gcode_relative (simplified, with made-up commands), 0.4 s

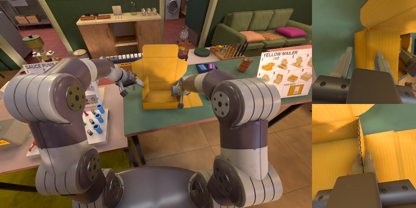R 545 -134 24, 55 7 -83, 9 -100 -2, 6. L 533 92 102, 42 -44 -79, -13 -90 43, 52. Base. Head 0 49. Camera 35 -16 528, 65 1 -76, 0 -100 -1

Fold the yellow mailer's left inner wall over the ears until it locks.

T1 G91 G1 X-0.3 Y0.1 Z0.1 A0.0 B0.0 C0.0 S0.0
T2 G91 G1 X-6.9 Y-14.2 Z-25.4 A-4.0 B-0.2 C-2.0 S62.0
